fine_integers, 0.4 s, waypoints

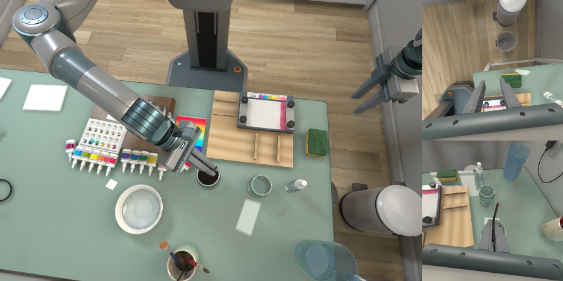R 743 125 133, 22 59 -78, 94 -34 1, 5. L 496 544 178, 0 0 -100, 100 4 0, 40. Base. Camera 863 145 770, -31 -5 -95, -12 99 -1
74312,12497,13331,-21685,-15280,-7696,462,49616,54365,17770,21806,22594,-48,4001,0,0,0

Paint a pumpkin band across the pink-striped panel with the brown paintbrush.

76218,11883,13329,-21646,-15220,-7662,5,49633,54348,17771,21808,22594,-46,4001,0,-15,-4
